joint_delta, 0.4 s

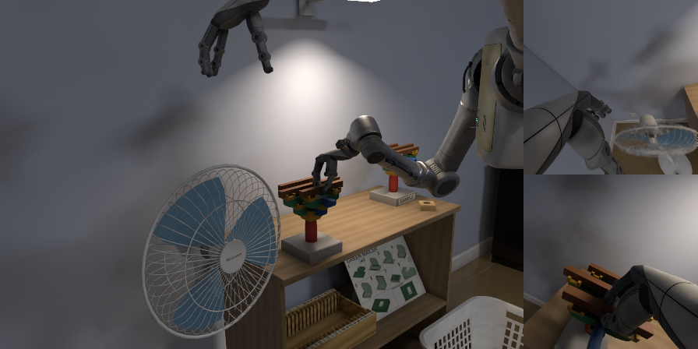R joints 14 23 -35 127 -13 -103 77, 544 -210 247, 20 10 -97, 80 -59 10, 13, tips 16 35 134, 26 63 136, 7 64 135, -11 47 60. L joints -50 136 71 116 92 -63 63, 600 271 629, 0 0 -100, -100 0 0, 104, tips 9 10 133, 25 -112 135, 6 -113 135, -11 -113 131. Torso joints 886. Base. Camera 272 1029 629, 35 -90 -26, -94 -35 -5

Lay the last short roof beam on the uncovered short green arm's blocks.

R495500498495496509503487t502516495i498491497m500493497r500499500
